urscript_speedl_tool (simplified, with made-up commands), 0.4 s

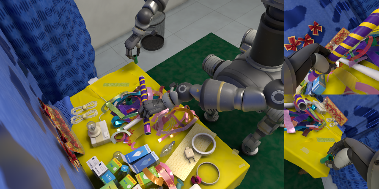R -127 786 904, 0 100 0, -81 0 -59, 18, tips 13 23 104, 20 53 105, 6 55 106, -8 34 48, -18 34 44. L -81 801 546, -46 88 -9, 87 47 16, 0, tips 12 -32 102, 20 -46 104, 5 -44 104, -8 -35 48, -18 -35 43. Camera 879, -9 77 63, 99 11 0

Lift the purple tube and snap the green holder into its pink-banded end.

right: speedl(in_tool([0.071, 0.048, -0.109, 0.01, -0.01, -0.27]), a=5)
right: rq_move(245)
right: set_thumb([0.000, 0.002, -0.002])
right: set_index([0.000, -0.003, -0.001])
right: set_middle([0.000, -0.002, -0.001])
right: set_ring([-0.002, 0.005, -0.004])
right: set_little([-0.001, 0.003, -0.002])
left: speedl(in_tool([-0.027, -0.025, -0.053, 0.00, -0.47, 0.22]), a=5)
left: rq_move(255)
left: set_thumb([0.001, -0.003, 0.000])
left: set_index([0.000, 0.000, 0.000])
left: set_middle([0.000, 0.000, 0.000])
left: set_ring([0.000, 0.000, 0.000])
left: set_little([0.000, 0.000, 0.000])
